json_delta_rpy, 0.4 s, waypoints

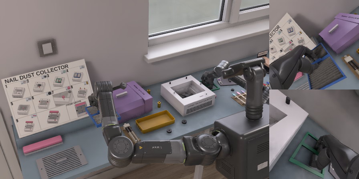R 714 -279 -4, 0 0 -100, 100 -5 0, 15, tips 17 26 106, 17 68 107, 6 43 74, -10 40 66, -21 39 60. L 580 473 169, 0 0 -100, -100 -1 0, 6, tips 15 -36 124, 24 -58 125, 6 -57 125, -10 -40 59, -20 -38 54. Base. Camera -550 809 1099, 75 -34 -57, -43 -90 -2

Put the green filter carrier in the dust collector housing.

{"right": {"position": {"x": -0.2, "y": 0.0, "z": -1.0}, "grip": 0.09, "thumb": {"thumb_x": 1.0, "thumb_y": 4.0, "thumb_z": 0.0}, "index": {"index_x": 0.0, "index_y": -4.9, "index_z": 0.0}, "middle": {"middle_x": 0.0, "middle_y": 0.0, "middle_z": 0.1}, "ring": {"ring_x": -0.1, "ring_y": 0.8, "ring_z": -0.5}, "little": {"little_x": -0.6, "little_y": 0.0, "little_z": -0.5}}, "left": {"position": {"x": -0.1, "y": 0.0, "z": 0.2}, "rotation": {"roll": 0.1, "pitch": 0.0, "yaw": 0.0}, "grip": 0.00, "thumb": {"thumb_x": 2.8, "thumb_y": -27.8, "thumb_z": -12.6}, "index": {"index_x": -2.3, "index_y": 12.8, "index_z": -5.0}, "middle": {"middle_x": -0.6, "middle_y": 13.4, "middle_z": -6.8}, "ring": {"ring_x": -0.2, "ring_y": -0.2, "ring_z": -0.1}, "little": {"little_x": 0.4, "little_y": 0.2, "little_z": 0.4}}, "base": {"forward": 0.0, "left": 0.1, "turn_left": 0.0}}
